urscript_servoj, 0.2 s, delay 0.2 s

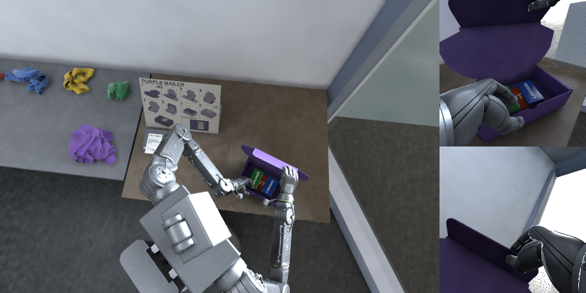R joints 10 29 -37 109 -14 -5 54, 518 -23 261, 59 61 -52, 51 21 83, 0, tips 12 37 102, 15 46 104, 4 47 104, -11 46 102, -22 48 91. L joints 44 38 -102 119 -11 -67 140, 376 23 98, 14 -56 -82, -94 -33 7, 25, tips 13 -21 104, 18 -58 106, 4 -58 105, -11 -59 102, -23 -61 92. Torso joints 841. Base. Camera 106 -76 1374, 23 27 -94, 76 -65 -1
servoj([0.1790, 0.5051, -0.6445, 1.9062, -0.2419, -0.0841, 0.9406]) # right
rq_move(255) # right
set_thumb([0.012, 0.037, 0.102]) # right
set_index([0.015, 0.046, 0.104]) # right
set_middle([0.004, 0.047, 0.104]) # right
set_ring([-0.011, 0.046, 0.102]) # right
set_little([-0.022, 0.048, 0.091]) # right
servoj([0.7755, 0.6674, -1.7850, 2.0788, -0.1842, -1.1738, 2.4414]) # left
rq_move(177) # left
set_thumb([0.013, -0.021, 0.104]) # left
set_index([0.018, -0.058, 0.106]) # left
set_middle([0.004, -0.058, 0.105]) # left
set_ring([-0.011, -0.059, 0.102]) # left
set_little([-0.023, -0.061, 0.092]) # left
set_torso([0.841])
set_base([0.000, 0.000, 0.0000])

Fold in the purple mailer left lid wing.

servoj([0.1764, 0.5025, -0.6427, 1.9042, -0.2429, -0.0833, 0.9402]) # right
set_thumb([0.015, 0.056, 0.092]) # right
set_index([0.016, 0.033, 0.098]) # right
set_middle([0.004, 0.042, 0.101]) # right
set_ring([-0.010, 0.041, 0.099]) # right
servoj([0.8574, 0.8976, -1.8470, 2.3073, -0.2809, -1.2642, 2.3282]) # left
rq_move(151) # left
set_thumb([0.013, -0.016, 0.105]) # left
set_index([0.017, -0.062, 0.106]) # left
set_middle([0.004, -0.063, 0.105]) # left
set_ring([-0.011, -0.062, 0.102]) # left
set_little([-0.023, -0.064, 0.092]) # left
set_base([0.000, 0.000, 0.0001])
